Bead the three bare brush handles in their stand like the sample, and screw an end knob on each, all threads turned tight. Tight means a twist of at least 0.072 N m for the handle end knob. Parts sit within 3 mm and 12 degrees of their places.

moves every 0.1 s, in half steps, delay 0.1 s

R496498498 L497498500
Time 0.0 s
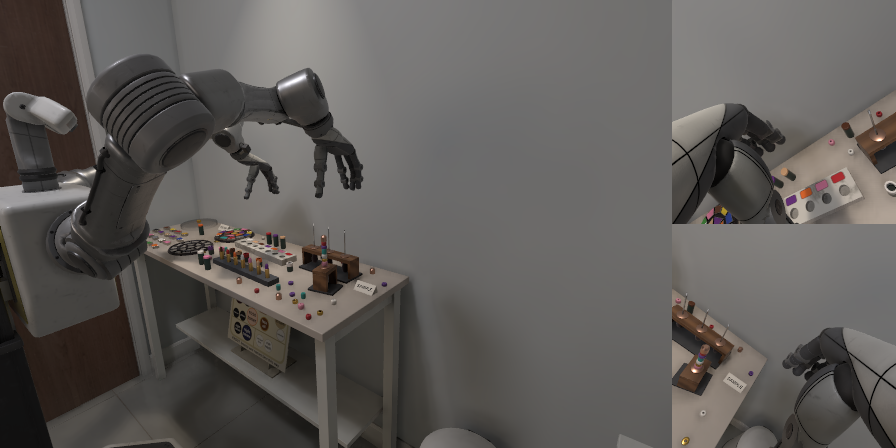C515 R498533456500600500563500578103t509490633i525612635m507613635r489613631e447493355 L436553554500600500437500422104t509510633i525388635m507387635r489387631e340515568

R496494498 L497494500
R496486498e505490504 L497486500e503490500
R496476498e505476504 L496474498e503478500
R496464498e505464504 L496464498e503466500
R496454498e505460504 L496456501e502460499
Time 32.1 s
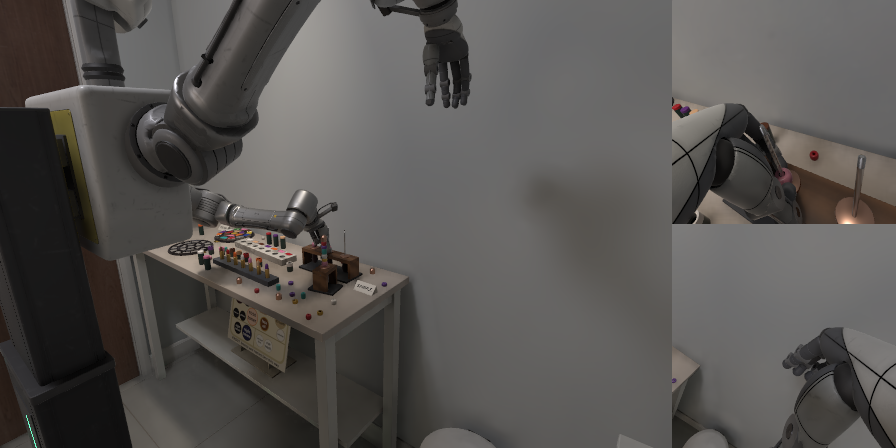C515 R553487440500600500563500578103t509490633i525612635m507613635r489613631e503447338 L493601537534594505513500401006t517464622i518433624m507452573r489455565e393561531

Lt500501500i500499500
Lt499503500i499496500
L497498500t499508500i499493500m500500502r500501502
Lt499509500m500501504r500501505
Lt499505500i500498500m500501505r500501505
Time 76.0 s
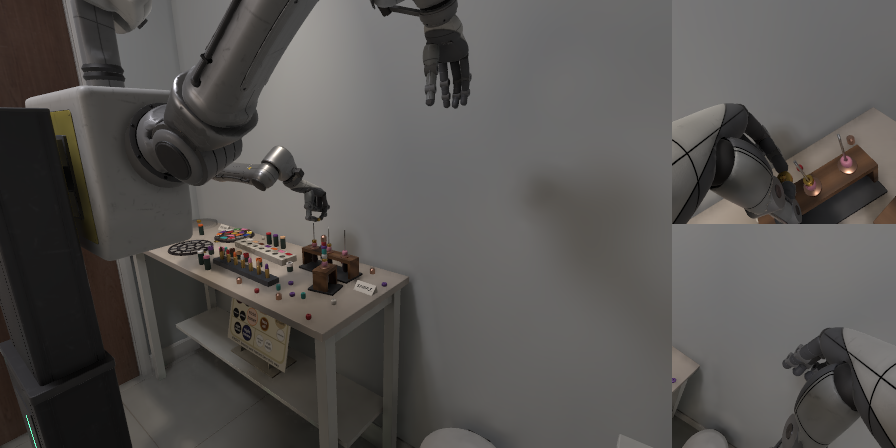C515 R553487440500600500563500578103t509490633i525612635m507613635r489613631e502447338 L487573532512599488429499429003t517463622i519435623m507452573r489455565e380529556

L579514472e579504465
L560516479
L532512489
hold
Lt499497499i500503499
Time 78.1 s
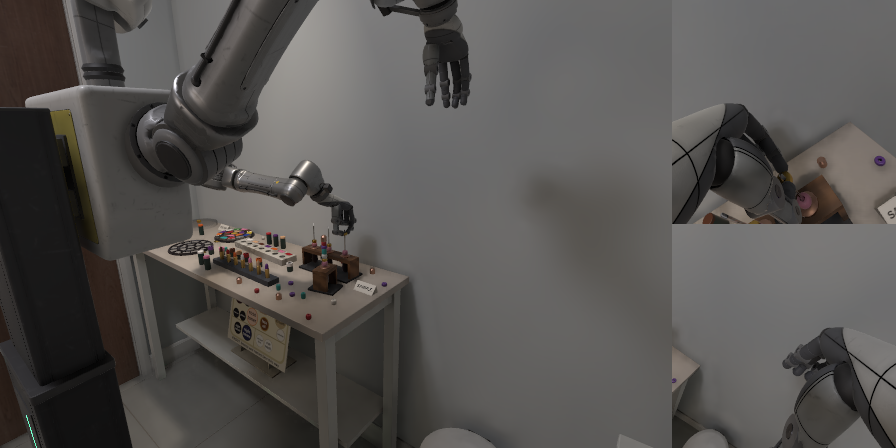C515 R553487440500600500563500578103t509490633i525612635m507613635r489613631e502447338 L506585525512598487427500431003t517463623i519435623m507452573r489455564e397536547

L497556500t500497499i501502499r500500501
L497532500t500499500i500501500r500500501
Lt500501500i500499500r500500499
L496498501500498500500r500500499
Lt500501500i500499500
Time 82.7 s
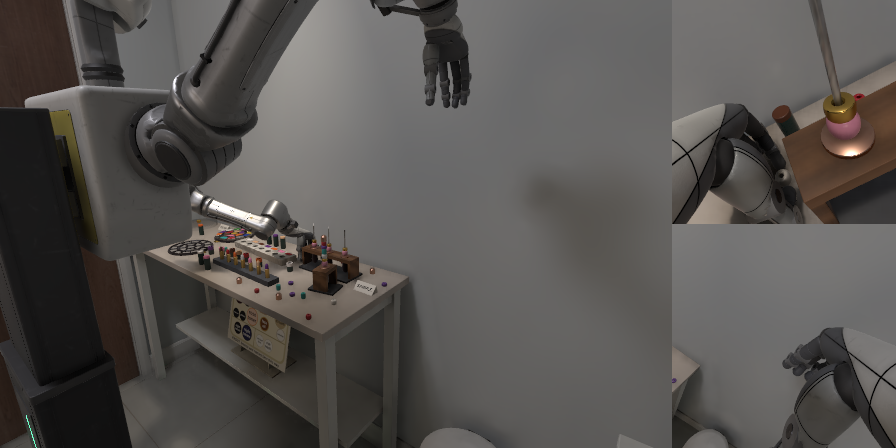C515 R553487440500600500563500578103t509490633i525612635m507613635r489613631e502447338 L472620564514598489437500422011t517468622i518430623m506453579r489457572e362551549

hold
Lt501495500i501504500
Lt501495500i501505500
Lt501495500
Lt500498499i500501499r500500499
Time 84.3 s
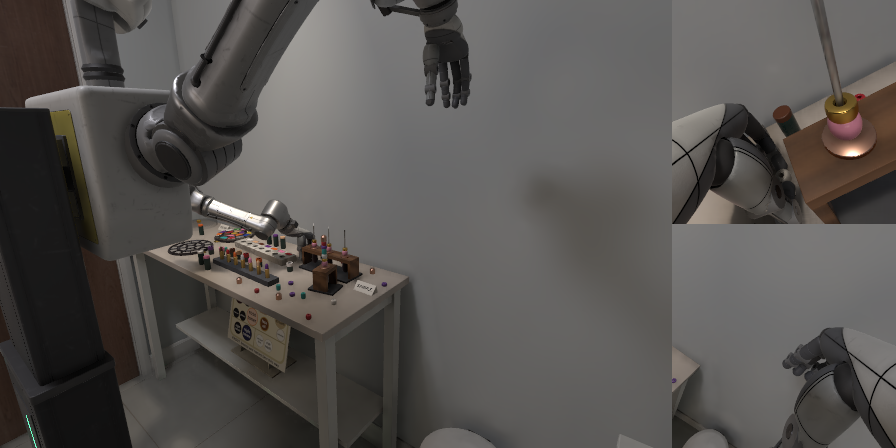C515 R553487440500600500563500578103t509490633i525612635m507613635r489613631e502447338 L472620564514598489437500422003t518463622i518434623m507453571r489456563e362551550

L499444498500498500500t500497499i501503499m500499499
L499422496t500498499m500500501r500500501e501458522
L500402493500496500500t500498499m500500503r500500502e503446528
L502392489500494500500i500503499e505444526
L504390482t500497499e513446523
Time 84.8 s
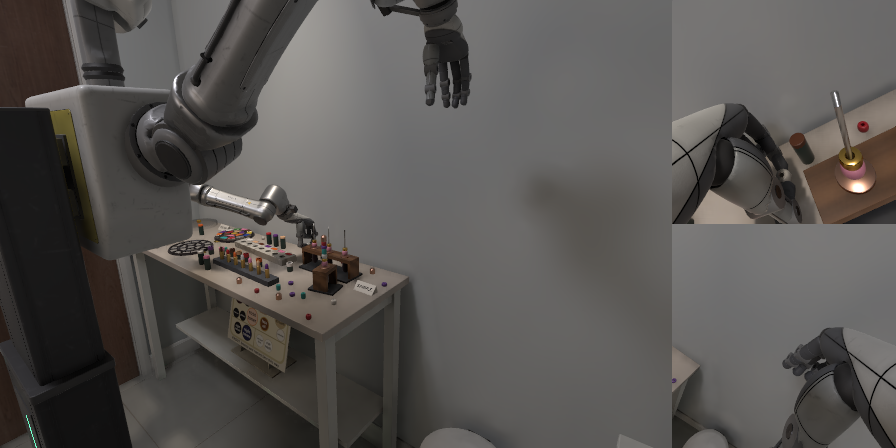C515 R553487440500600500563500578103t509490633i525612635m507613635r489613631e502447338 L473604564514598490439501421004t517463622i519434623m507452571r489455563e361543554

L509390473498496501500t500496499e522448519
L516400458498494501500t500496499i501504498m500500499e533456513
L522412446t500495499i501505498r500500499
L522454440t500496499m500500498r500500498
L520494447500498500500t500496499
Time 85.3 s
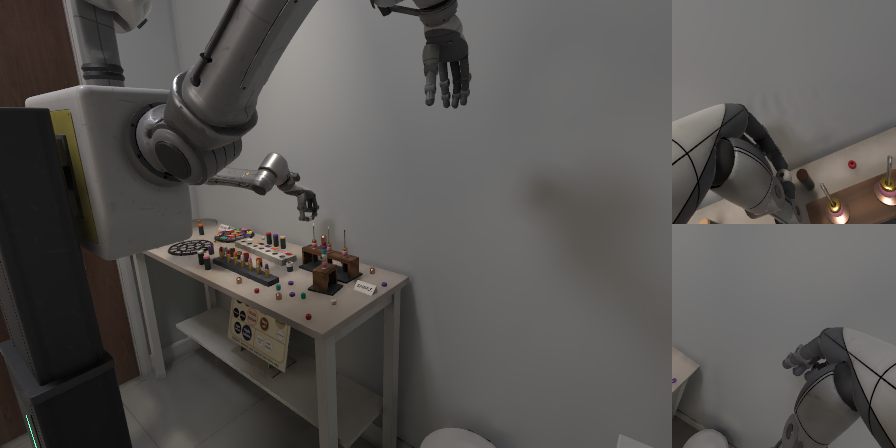C515 R553487440500600500563500578103t509490633i525612635m507613635r489613631e502447338 L476577555515598490443500418003t518463622i519435623m507452572r489455564e366531558

L511510469t500496499
L502504489498500501500t500497499i500503499
Lt500498499i500502499m500500501r500500501
L497498500500500500500t500498499m500500502r500500502
hold
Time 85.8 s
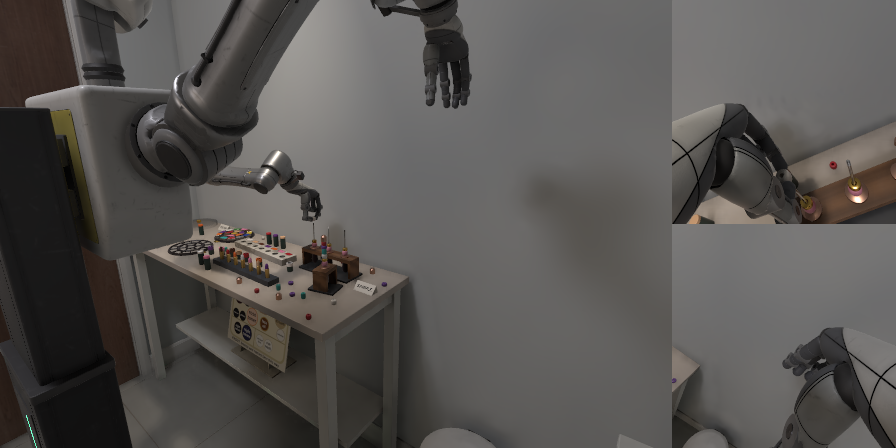C515 R553487440500600500563500578103t509490633i525612635m507613635r489613631e502447338 L479577548514598490443500418003t517463622i518434623m507452571r489455562e371532557

L497500500m500500502
L496506501
L496514501
L497520500
L498526501
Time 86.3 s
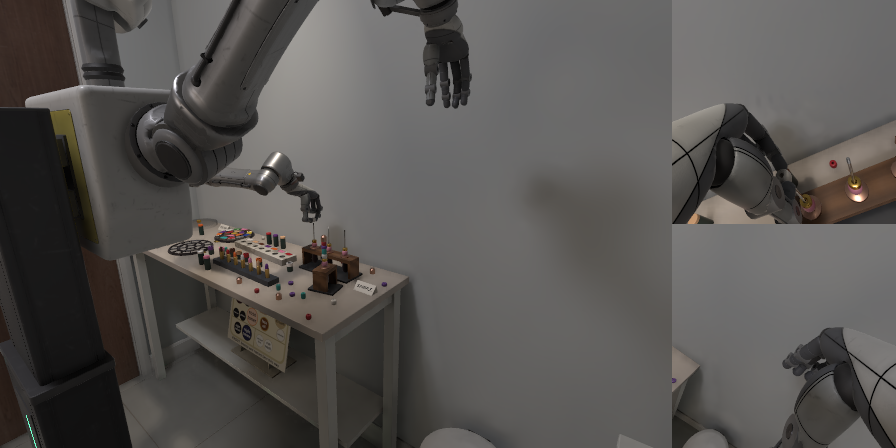C515 R553487440500600500563500578103t509490633i525612635m507613635r489613631e502447338 L479579548514598490443500418004t517463622i518434623m507452573r489455564e371533557

L497542500e501520492
L497556500e500526490
L497558500
L499550498t500498500r500500501
L497530500t500499500i500501500
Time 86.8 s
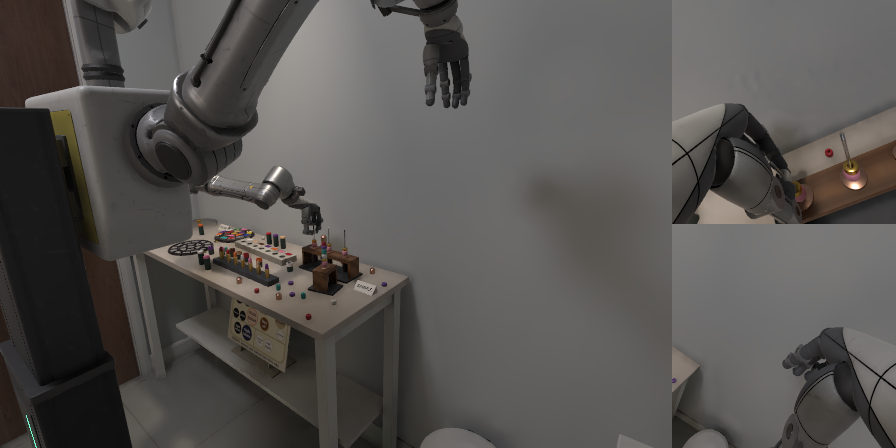C515 R553487440500600500563500578103t509490633i525612635m507613635r489613631e502447338 L479591548514598490443500418004t517463622i518434623m507452573r489455564e370539554

Lt500501500i500499500r500500499
Lr500500499
Lt500501500i500499500
Lt500501500i500499500
Lt499503500i499497500
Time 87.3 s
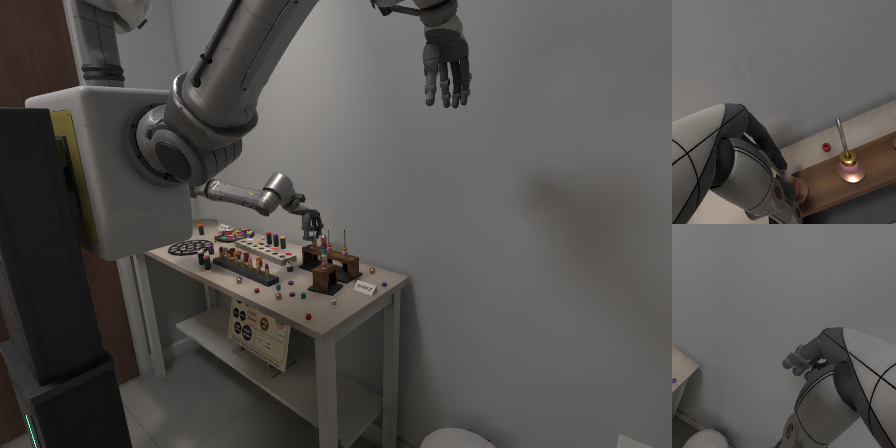C515 R553487440500600500563500578103t509490633i525612635m507613635r489613631e502447338 L479595548514598490443500418006t517464622i518433623m507452573r489455564e370542553

Lt499507500i499494500m500500502r500501502
Lm500501504r500501505
Lm500501505r500501505
L497494500m500500504r500501504
L497466500m500500503r500501503
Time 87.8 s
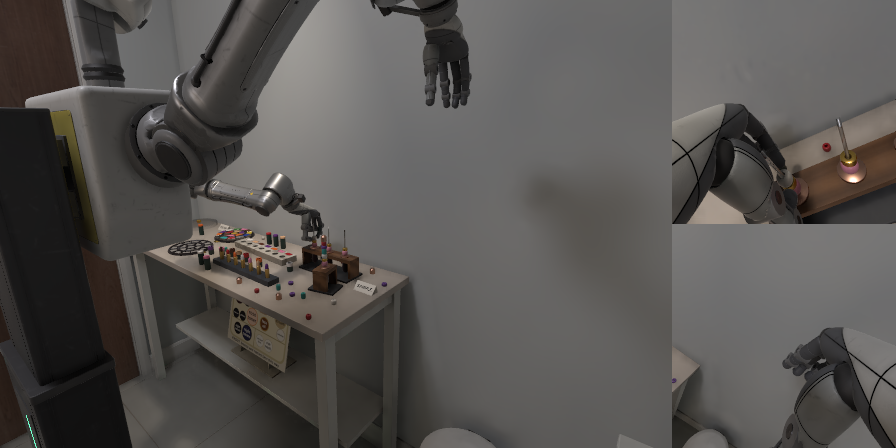C515 R553487440500600500563500578103t509490633i525612635m507613635r489613631e502447338 L479595548514598490443500418015t516471622i518427623m507453577r489456568e370542553

L498434497
L498410491500502500500r500500501e512448519
L501402482500506500500e515442519
L509416453500514500500e526456511
L515440421500520500500e537472502
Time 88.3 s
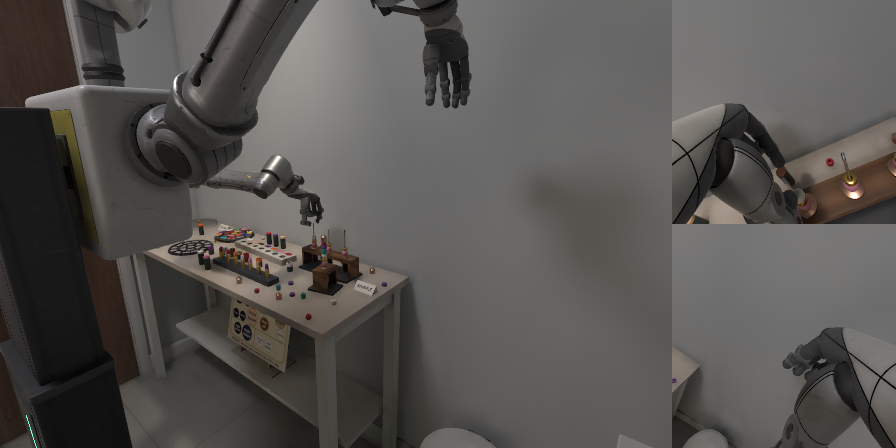C515 R553487440500600500563500578103t509490633i525612635m507613635r489613631e502447338 L480578546515598490442500419016t516472622i517427623m507453580r489457571e371533557

L520460401500522500500
L522472397500524500500
L523484395498524501500
L521496393498524501500
L521508393500524500500e556512475
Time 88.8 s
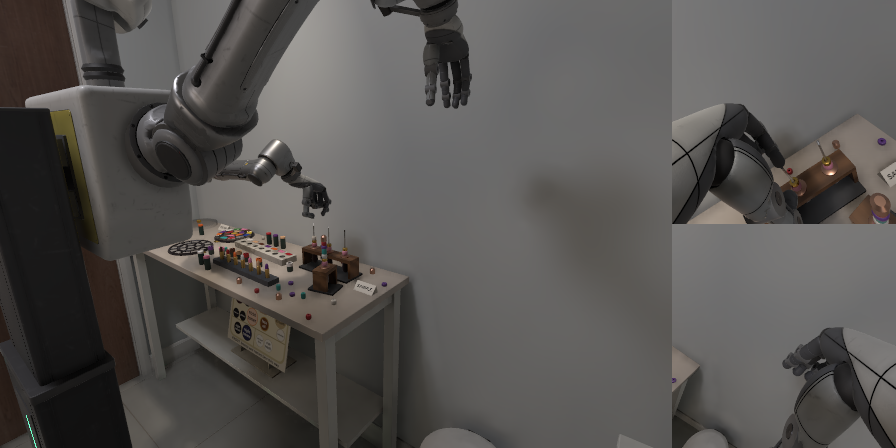C515 R554487440500600500563500578103t509490633i525612635m507613635r489613631e502447338 L485568522512598487427500432016t516472622i517427623m507453580r489457571e383529555

L521520396500524500500e554516472
L520536401499524498500e549526468
L518550408499524498500
L517566419500524500500
L514578429500524500500
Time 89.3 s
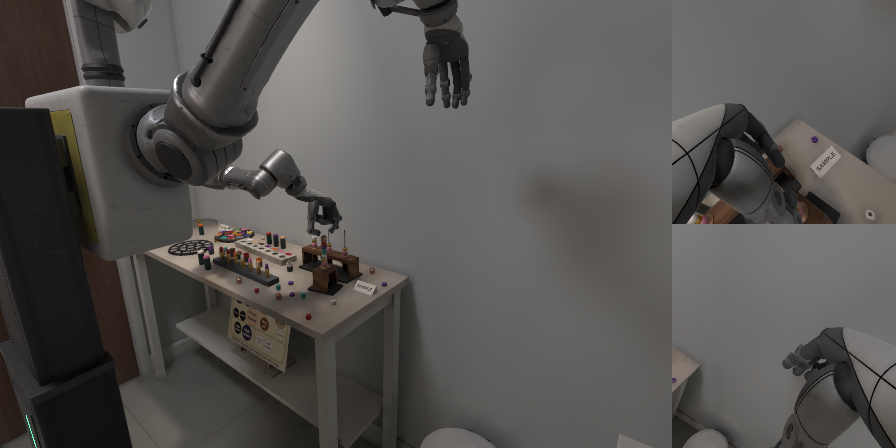C515 R553487440500600500563500578103t509490633i525612635m507613635r489613631e502447339 L491575494509599485414500450016t516472622i517427623m507453580r489457571e397535547

L510590444499524498500
L507598457499524498500e499548473
L503604470499520498500e493546475
L501604482499516498500e489546476
L500592490499510498500
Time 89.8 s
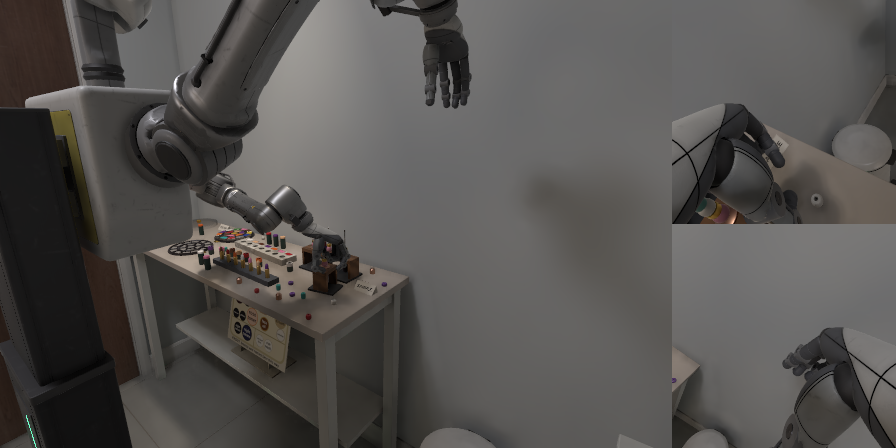C515 R553487440500600500563500578103t509490633i525612635m507613635r489613631e502447339 L495599480505599484405500469016t516472622i517427623m507453580r489457571e400548539

L498572497
L496542501
hold
hold
hold
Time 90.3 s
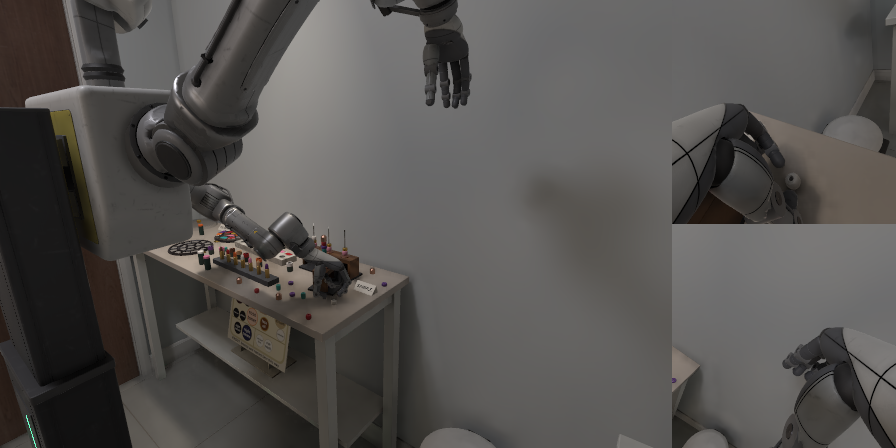C515 R553487440500600500563500578103t509490633i525612635m507613635r489613631e502447339 L495615479505598483404500474016t516472622i517427623m507453580r489457571e397556534

hold
L502510499
L503522498t500498500i500501500
L502526496
L502522496t500496499i500504499m500500498r500500498
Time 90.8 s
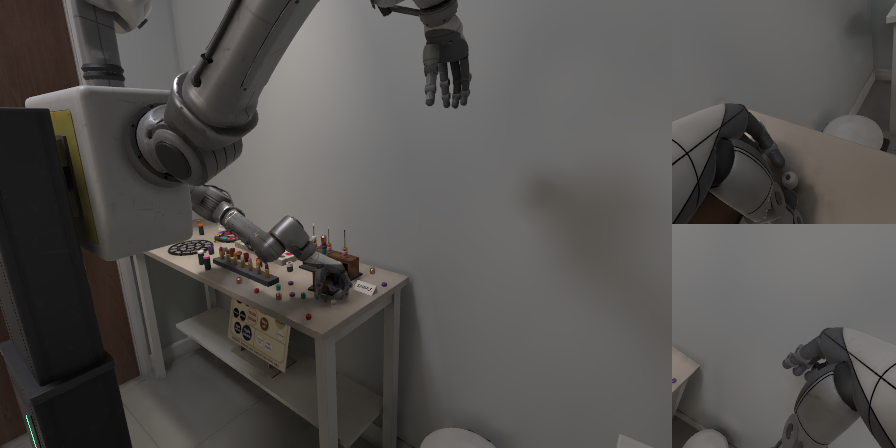C515 R553487440500600500563500578103t509490633i525612635m507613635r489613631e502447339 L496618478505598483404500474015t516471622i518427623m507453580r489457571e397557533

L500512497t500499500i500502500m500500501r500500501
Lt500498500i500502500m500499500r500499500
Lt500496499i500503499m500500498r500499498
Lm500500496r500500497
Lt500496499i500503499r500500497
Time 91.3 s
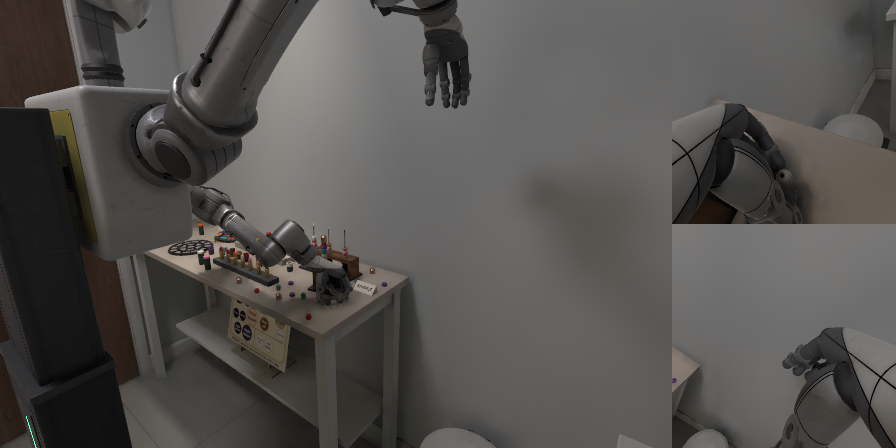C515 R553487440500600500563500578103t509490633i525612635m507613635r489613631e503447339 L496621478505598483404500474009t517467621i518431622m507453578r489456569e397559531

Lt500498500i500502500m500500497r500500497
Lt500498500m500500497r500500497
L497496500i500502500m500500497r500500497
Lt500498500m500500497r500499497
Lt500498500i500502500m500500497r500499497
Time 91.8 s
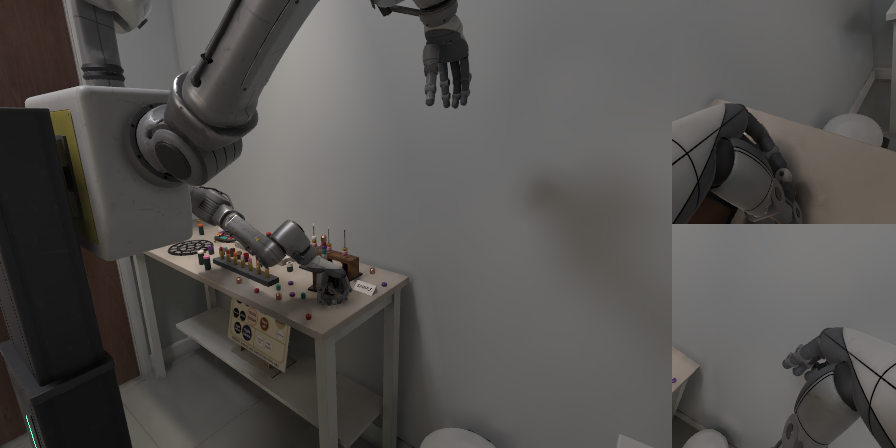C515 R553487440500600500563500578103t509490633i525612635m507613635r489613631e502447339 L496621478505598483404500473005t517464621i519433622m507453573r489456565e397559531

Lt500499501i500500501m500499498r500499498
Lm500499500r500499500
Li500501500m500500502r500500502
Lt500499500i500502500
hold
Lt500498500m500500501
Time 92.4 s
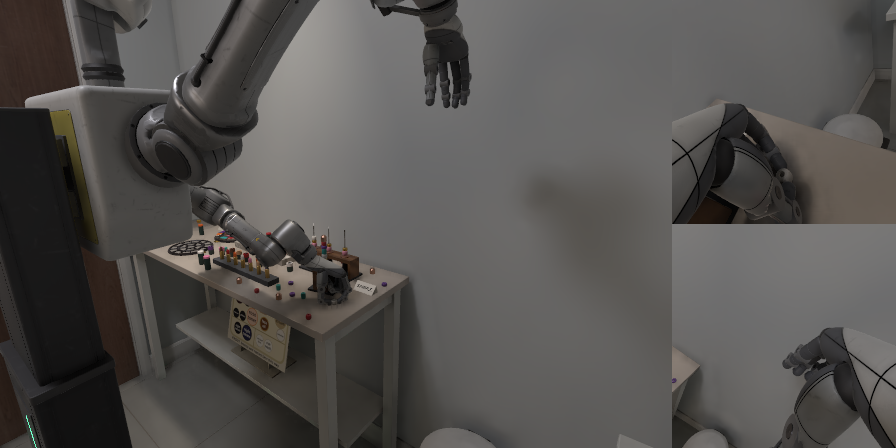C515 R553487440500600500563500578103t509490633i525612635m507613635r489613631e502447339 L496620478505598483404500473004t517464622i518433623m507453572r489455564e397559531

hold
Lr500500501
Li500502499
Lt500498499
hold
L497498500
L497486500
L498472501e508480511
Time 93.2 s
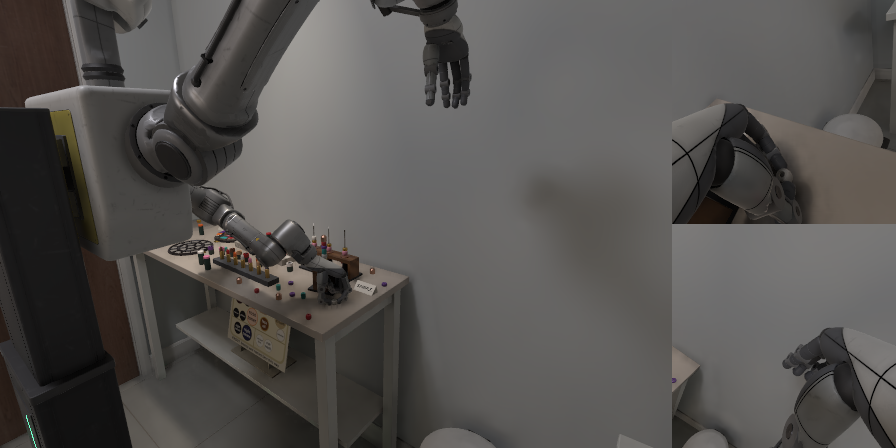C515 R553487440500600500563500578103t509490633i525612635m507613635r489613631e502447339 L496620478505598483404500473004t517463622i518434623m507453573r489455565e397559531

L498452501500498500500e512470516
L497434502500494500500e512468519
L498414507500492500500e514462522
L495402514500492500500e515452526
L495396524500490500500e512446529
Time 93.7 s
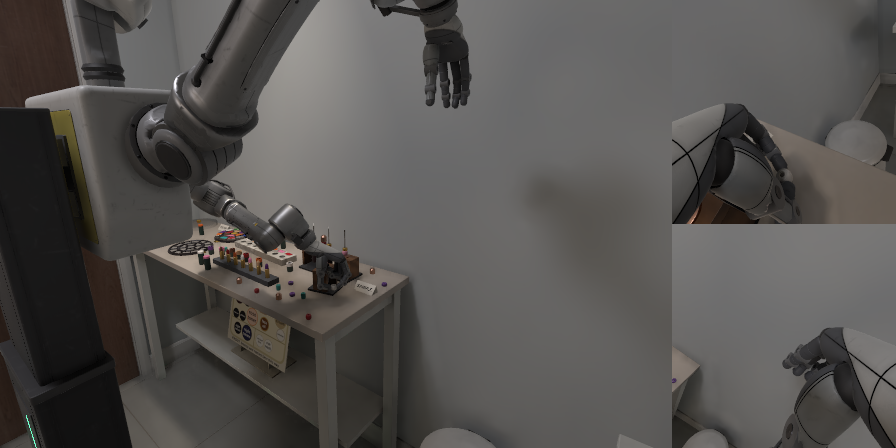C515 R553487440500600500563500578103t509490633i525612635m507613635r489613631e502447339 L496607479506598483405500470004t517463622i518434623m507453573r489455565e399552536

L496398531500490500500t500497500i500503500e507444530
L496406544501490502500r500500499e501442532
L494412555501490502500t500497499i501504499m500500499r500500498e494442535
L492424569498490501500t500495498i501505498m500499498e481446537
L491436580500490500500t500497499i501504499e471452537
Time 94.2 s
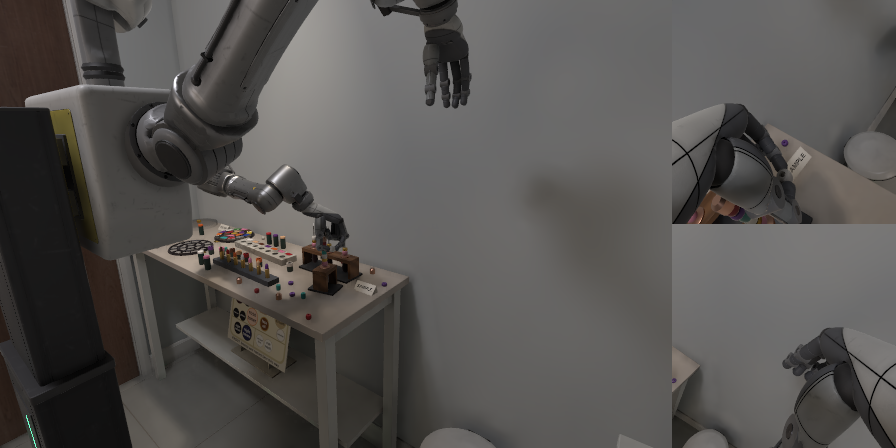C515 R553487440500600500563500578103t509490633i525612635m507613635r489613631e502446339 L496581489507598484408500461003t517463622i518434624m507453573r489455565e399538544

L491452590500490500500i500503499m500499500e464458535
L491466597500490500500m500501501r500500501
L491482600500490500500m500501502
L490496603500490500500
L490512603500490500500
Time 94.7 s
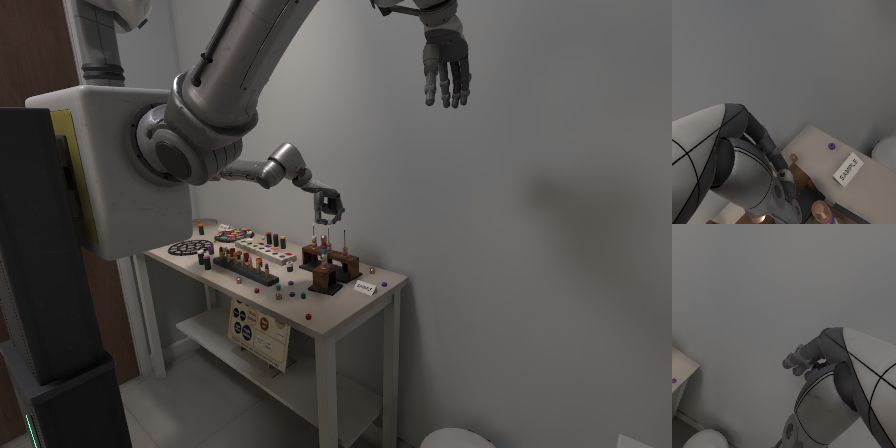C515 R553487440500600500563500578103t509490633i525612635m507613635r489613631e502447338 L494570513508598484412500453003t518463622i518435624m507453572r489455564e389528553

L491524597502492499500
L491532577t500497499e473502508
L493532553502498499500t500496499i501504498m500500499
L496520528t500496499r500500499
Lt500497500i501503499
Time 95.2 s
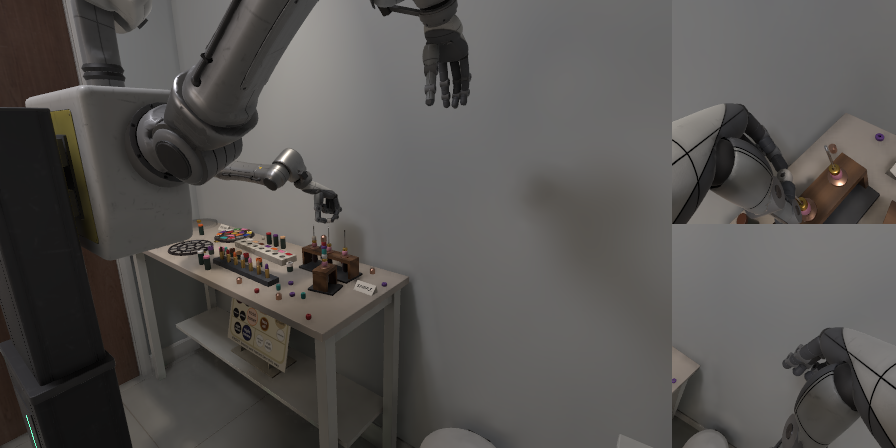C515 R553487440500600500563500578103t509490633i525612635m507613635r489613631e502447338 L493576536509598485414500448003t518463622i518435623m507453573r489455564e380527557

Lt500497499r499500500
L496498498t500497499m500500501r500500501
Lt500497499i500503499
hold
L496502501
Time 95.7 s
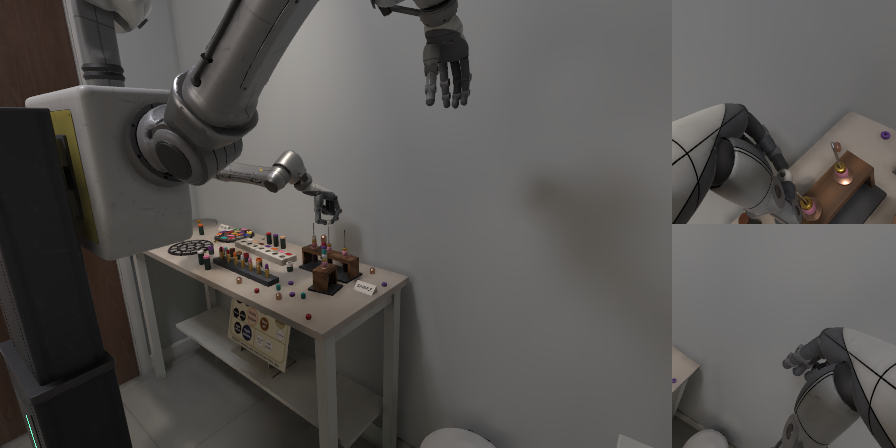C515 R553487440500600500563500578103t509490633i525612635m507613635r489613631e502447338 L493577537510598485415500448003t517463622i519435624m507453573r489455565e379528557

L497510502
L497516502
L496520501
L497532500500500500500
L497550500
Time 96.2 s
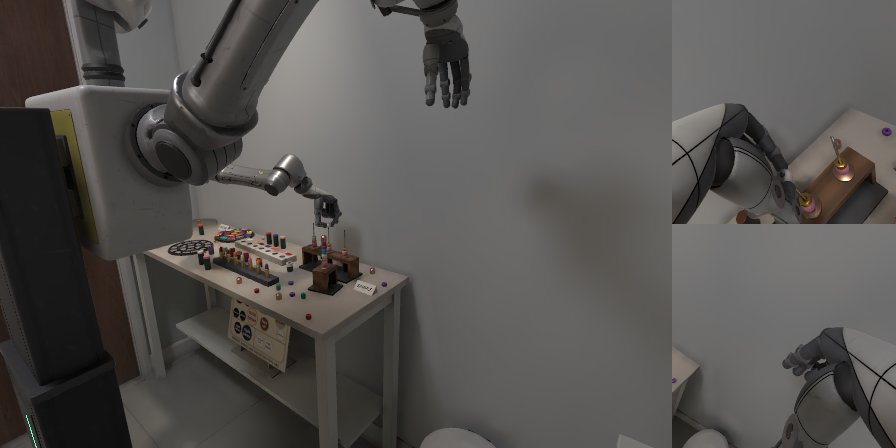C515 R553487440500600500563500578103t509490633i525612635m507613635r489613631e502447338 L492581537509598485415500448003t517463622i519435624m507453573r489455565e379530556

L497560500
L497556500
L497540500t500499499i500502499
Lt500499500i500501500
Lt500501500i500499500
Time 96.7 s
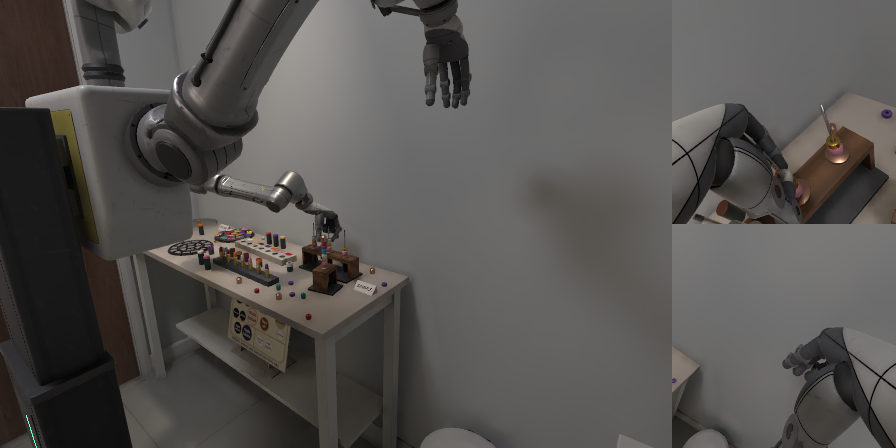C515 R553487440500600500563500578103t509490633i525612635m507613635r489613631e502447338 L492594537509598485415500448003t517463622i518435624m507453573r489455565e379539553

L497498500500498500500
Lt500501500i500498500
Lt500501500
Lt499506500i499495500
Lt499507500i499494500m500500503r500501503
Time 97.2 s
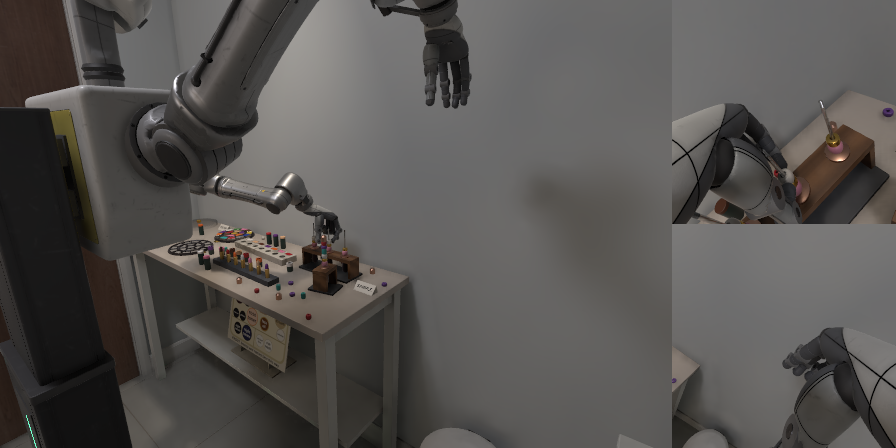C515 R553487440500600500563500578103t509490633i525612635m507613635r489613631e502447338 L492595537509598485415500447006t517465622i518433624m507453573r489455565e379539552

Lt499506500m500500505r500501505
Lm500500505r500501505
L497482500m500500504
L497452500r500500502e505466514
L495424504
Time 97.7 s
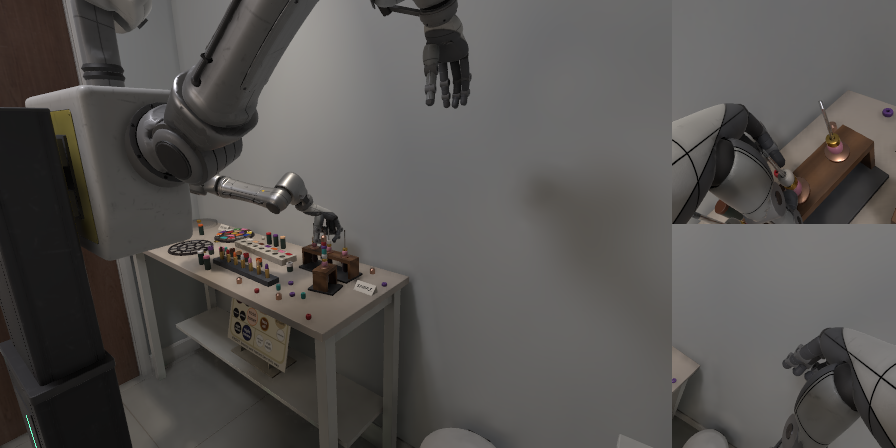C515 R553487440500600500563500578103t509490633i525612635m507613635r489613631e502447338 L492594537509598485415500447016t516472622i517427624m507453579r489456570e379539553

L489410508500496500500
L474418525500488500500
L451444555500478500500
L436466574500470500500e443476518
L429478579498468501500e439478516
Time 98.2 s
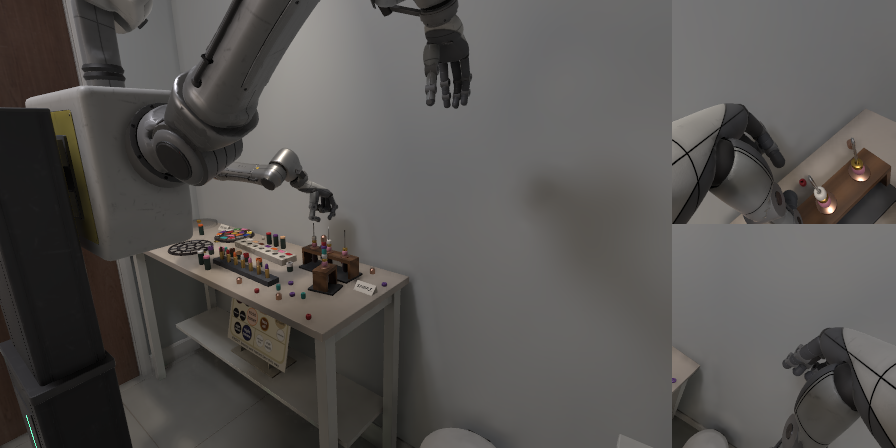C515 R554487439500600500563500578103t509490633i525612635m507613635r489613631e502447338 L487575543511598486420501440016t516472622i517426624m507453580r489456571e374528558

L429480579500468500500e441484512
L429484579500468500500e446488508
L431486581500468500500e445486507
L431492581501468502500
L429494579501468502500
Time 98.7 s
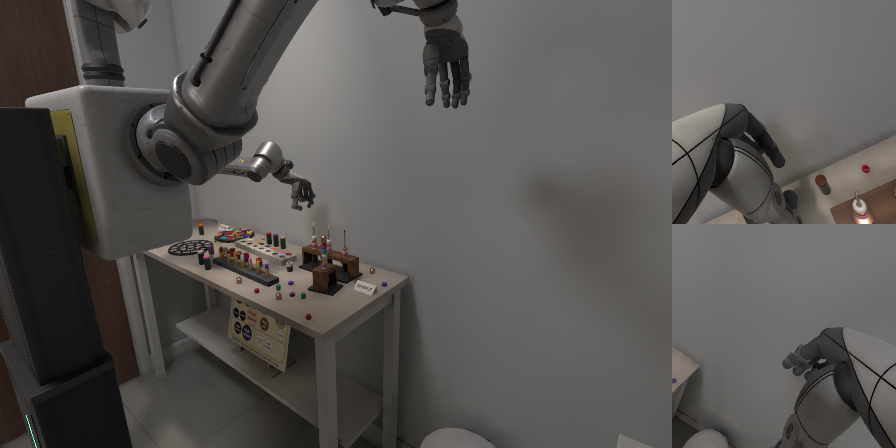C515 R553487440500600500563500578103t509490633i525612635m507613635r489613631e502447338 L469570565515598489441500419016t516472622i517426624m507453580r489456571e357523561

L428496580500468500500
L429500582500468500500e457490500
L431502581501468502500e462488499
L429508579501466502500e468496497
L429512579500466500500e469500496
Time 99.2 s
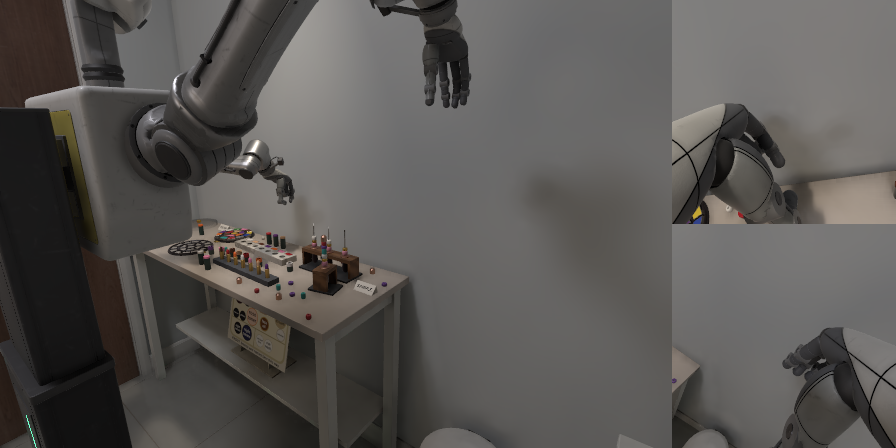C515 R553487440500600500563500578103t509490633i525612635m507613635r489613631e502447338 L451570587517598494467500405016t516472622i517426624m507453580r489456571e344520561

L433518577500468500500e474504495
L433524577501468502500e482504496
L434532575501468502500
L437542573500468500500
L439550569502468499500
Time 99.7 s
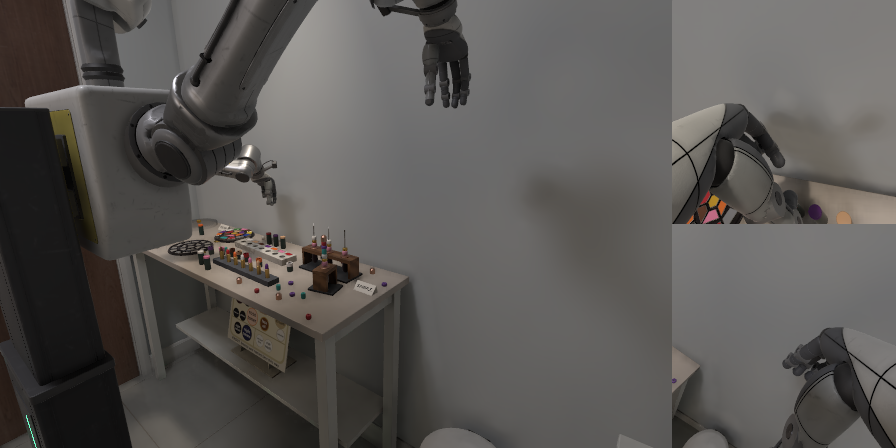C515 R553487440500600500563500578103t509490633i525612635m507613635r489613631e502447338 L433576608517598499497499400016t516472622i517426624m507453580r489456571e337521560

L445560562503468500500
L451572555501468502500e518534494
L458582547501466502500e527540492
L468588537503472500500e533548490
L477596525503480500500e535556486
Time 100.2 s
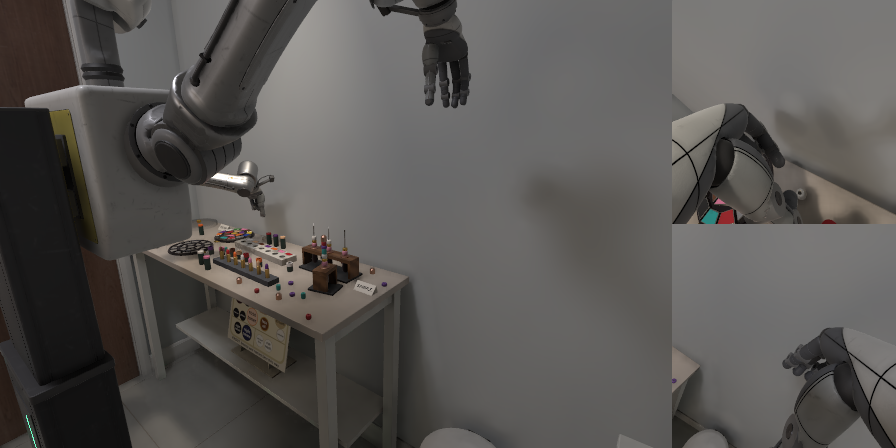C515 R553486440500600500563500578103t509490633i525612635m507613635r489613631e502447338 L419593625517599504527499404016t516472622i517426624m507453580r489456571e338529558

L484594515e532552486
L492580506502496499500e527544487
L498552501
L500524497
hold
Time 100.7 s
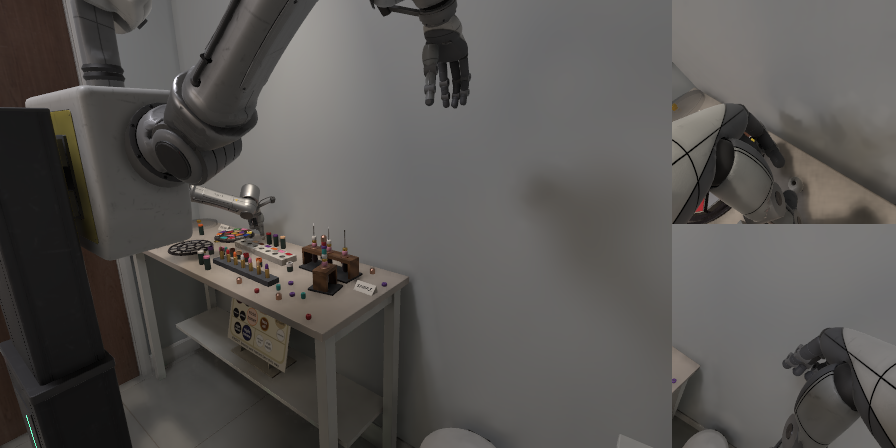C515 R553487440500600500563500578103t509490633i525612635m507613635r489613631e502447338 L416615630517598506536499407016t516472622i517426624m507453580r489456571e344540555

hold
hold
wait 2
L500498497
hold
hold
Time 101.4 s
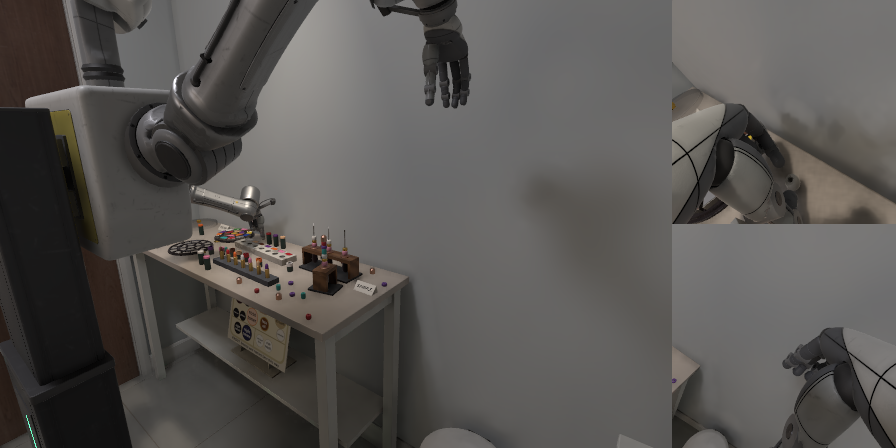C515 R553487440500600500563500578103t509490633i525612635m507613635r489613631e502447338 L416616629517598506536500407016t516472622i517426624m507453580r489456571e344541555

hold
L500510500
L500520503t500498500i500502500
L500524503i500502499
L500520503t501495499i501505499m500500498r500500498
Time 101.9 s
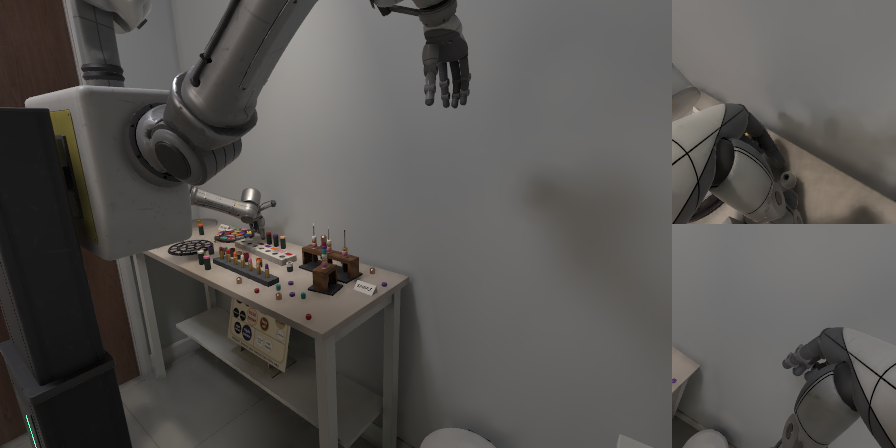C515 R553487440500600500563500578103t509490633i525612635m507613635r489613631e502447338 L416618630517598506536500407015t516471622i517427624m507453580r489456571e346542554

L498512501t500499500i500501500m500500501r500501500
L499504498500500500500t500497499i500503499m500500499r500500499
Lt500496499i500504499m500500497r500500497
Lt500496499
Lt500497500m500500497r500500497
